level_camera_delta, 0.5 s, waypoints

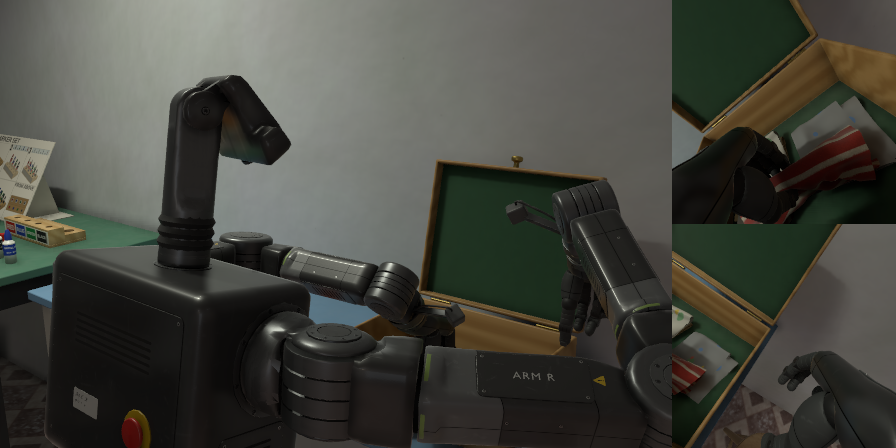R 349 413 973, -13 99 -1, 64 9 77, 59, tips 15 10 124, 24 84 125, 6 84 125, -10 41 66, -21 39 59. L 171 555 1131, 6 99 9, -61 11 -78, 12, tips 15 -34 124, 21 -61 125, 4 -61 125, -13 -65 121, -28 -58 109. Base. Camera 615, 0 25 97, 100 1 0

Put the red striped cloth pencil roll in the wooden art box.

R500500500500500500501t500500500i500500500m500500500r500500499l500500500 L490507488489500509488t500493498i500504499m500502499r500500500l500500500 B500500500
